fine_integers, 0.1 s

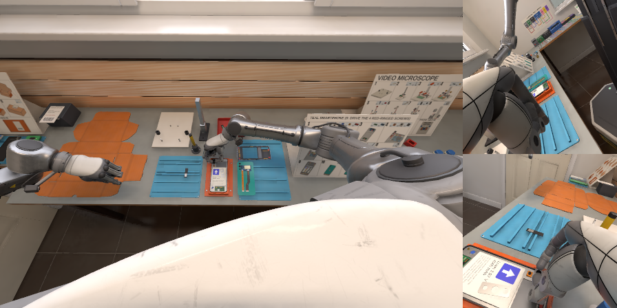R 489 -55 36, -35 17 -92, 32 95 5, 0, tips 18 38 122, 19 62 124, 7 48 72, -11 46 64. L 452 300 162, -10 -29 -95, 30 90 -31, 0, tips 22 -47 87, 19 -49 133, 6 -47 80, -11 -44 71. Base. Head -18 60. Camera 119 -19 744, 47 -16 -87, -31 -95 0
48888,-5502,3557,-4346,-27199,-1566,30,1763,3803,12195,1922,6151,12363,711,4756,7217,-1102,4553,6358,45219,29965,16195,-4907,-30096,4737,0,2244,-4733,8670,1904,-4893,13348,622,-4665,7991,-1066,-4352,7107,0,0,0,-3152,10462

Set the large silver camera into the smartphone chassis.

48948,-5572,3163,-4235,-27206,-1528,58,1674,4045,12148,1910,5868,12238,709,4765,7197,-1099,4551,6366,45210,29972,16196,-4908,-30097,4738,0,2300,-4784,8657,1837,-5095,13377,622,-4666,7983,-1064,-4353,7099,2,-1,1,-3127,10462
